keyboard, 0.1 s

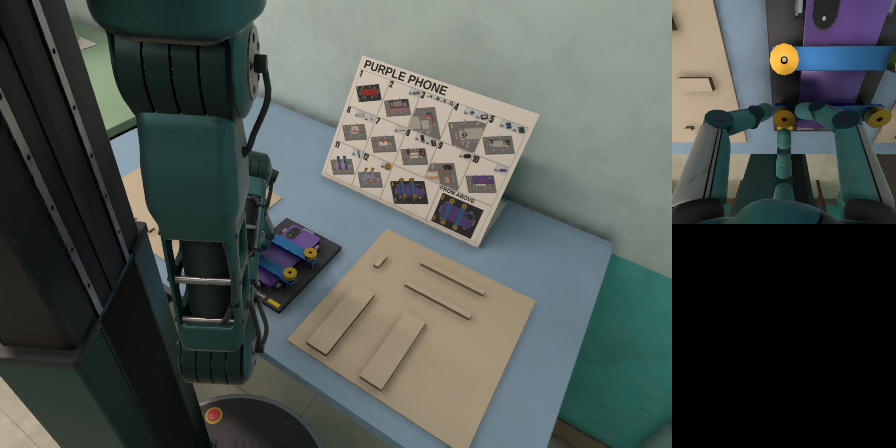R -142 666 639, 0 100 0, 43 0 -90, 31, tips 0 -24 152, 21 12 152, -20 12 152. Base. Camera 719, 4 68 73, 100 -6 0

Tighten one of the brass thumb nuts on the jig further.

> r1 w1 q9
